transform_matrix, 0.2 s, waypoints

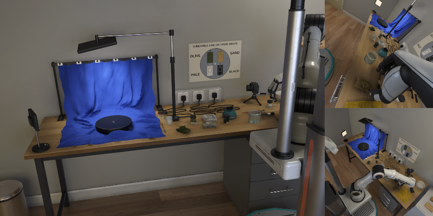R 546 -196 135, 0 0 -100, 34 94 0, 66, tips 21 23 177, 30 110 178, 6 111 178, -18 112 173, -39 114 155. Base. Camera -1066 799 757, 93 -15 -35, -17 -98 -4
matrix: -0.941 0.337 -0.004 0.546 0.337 0.941 0.004 -0.196 0.006 0.003 -1.000 0.135; gripper: 0.066; thumb: 0.021 0.023 0.177; index: 0.030 0.110 0.178; middle: 0.006 0.111 0.178; ring: -0.018 0.112 0.173; little: -0.039 0.114 0.155
base: 0.000 0.000 0.000

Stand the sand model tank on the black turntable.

matrix: -0.973 0.229 -0.008 0.551 0.229 0.973 0.006 -0.200 0.009 0.004 -1.000 0.115; gripper: 0.065; middle: 0.006 0.110 0.178
